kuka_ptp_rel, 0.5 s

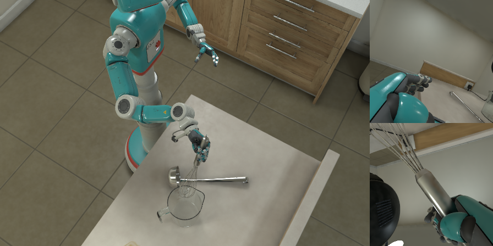R joints 69 45 -41 77 -4 -57 -60, 496 -367 1285, 38 -89 24, 88 27 -39, 0, tips 12 51 68, 14 33 72, 4 24 55, -6 22 43, -15 28 66. L joints -29 46 -12 131 40 4 70, 260 87 1076, 31 -94 -12, -95 -29 -13, 63, tips 10 8 81, 14 -69 82, 3 -70 83, -8 -70 80, -19 -69 68. Torso joints 502. Camera 718 -771 2390, -26 39 -88, 85 53 -1

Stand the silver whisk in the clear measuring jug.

R: PTP_REL {A1 -6.47, A2 2.31, A3 0.25, A4 1.20, A5 -6.48, A6 4.49, A7 6.36}
